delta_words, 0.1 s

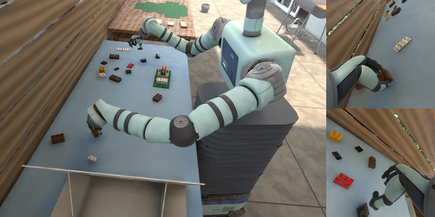R -126 617 1299, 0 100 0, -86 0 51, 27, tips 13 12 91, 13 66 91, 5 37 62. L -219 669 618, 0 100 0, 66 0 -75, 26, tips 13 -20 104, 18 -58 105, 3 -59 105. Base. Camera 1448, 6 65 76, 100 -9 0

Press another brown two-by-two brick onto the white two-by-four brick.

R right 0 close 1t500500500i500500500m500500499 L right 26 up 18 away 19 cw 5 close 15t503477492i500518495m500509497 B500500500
